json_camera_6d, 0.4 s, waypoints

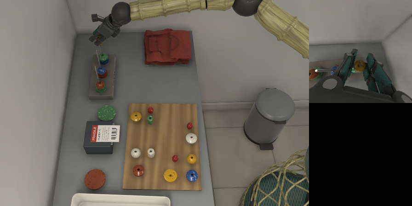R -258 -295 1437, -57 25 78, 35 -79 51, 29. Base. Camera 1234, -1 -55 -84
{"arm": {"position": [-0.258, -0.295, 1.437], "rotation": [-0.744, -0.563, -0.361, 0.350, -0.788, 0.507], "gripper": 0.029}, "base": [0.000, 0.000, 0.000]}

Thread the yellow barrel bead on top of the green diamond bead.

{"arm": {"position": [-0.258, -0.257, 1.496], "rotation": [-0.744, -0.562, -0.362, 0.349, -0.788, 0.508], "gripper": 0.024}, "base": [0.000, 0.000, 0.000]}
